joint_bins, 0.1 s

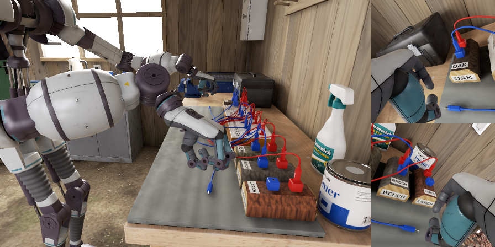R joints 41 47 -36 98 14 -75 57, 757 -409 89, 15 -14 -98, 89 -41 20, 4, tips 24 41 134, 26 76 136, 9 54 92. L joints 46 53 -45 95 18 -70 69, 767 449 87, 19 9 -98, -83 -52 -21, 3, tips 24 -41 134, 27 -75 136, 9 -54 93. Torso joints 566. Base. Camera 741 -882 377, -9 94 -33, 100 9 0

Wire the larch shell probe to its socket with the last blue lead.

130 130 125 127 134 132 115 8 128 128 128 128 128 128 128 128 128 129 131 126 128 133 134 115 8 128 128 128 128 128 128 128 128 128 128 128 128 128
